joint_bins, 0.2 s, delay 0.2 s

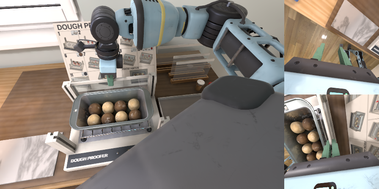R joints 115 38 -88 102 90 -85 2, 511 -145 150, 6 10 -99, 89 -46 0, 5. L joints 126 78 -89 114 95 -96 27, 432 409 213, 9 -2 -100, -17 -99 1, 45. Torso joints 428. Base. Head -36 52. Camera 164 -44 509, 50 -36 -79, -58 -81 0

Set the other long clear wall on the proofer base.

128 128 128 128 128 128 128 57 128 128 128 128 128 128 128 104 128 128 128 128 128 128
